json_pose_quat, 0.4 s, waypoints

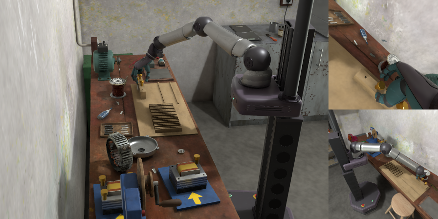R 607 -430 92, 0 0 -100, 94 34 0, 40, tips 15 19 125, 24 74 126, 7 74 125, -10 40 66, -21 39 59. Base. Camera 387 1650 994, 4 -89 -46, -100 -5 2
{"arm": {"position": [0.607, -0.430, 0.092], "rotation": [0.003, -0.575, -0.818, 0.000], "gripper": 0.040, "thumb": [0.015, 0.019, 0.125], "index": [0.024, 0.074, 0.126], "middle": [0.007, 0.074, 0.125], "ring": [-0.010, 0.040, 0.066], "little": [-0.021, 0.039, 0.059]}, "base": [0.000, 0.000, 0.000]}

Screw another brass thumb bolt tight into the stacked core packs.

{"arm": {"position": [0.606, -0.430, 0.092], "gripper": 0.028, "thumb": [0.015, 0.023, 0.125], "index": [0.024, 0.071, 0.126], "middle": [0.007, 0.072, 0.125], "ring": [-0.010, 0.040, 0.065], "little": [-0.022, 0.039, 0.059]}}
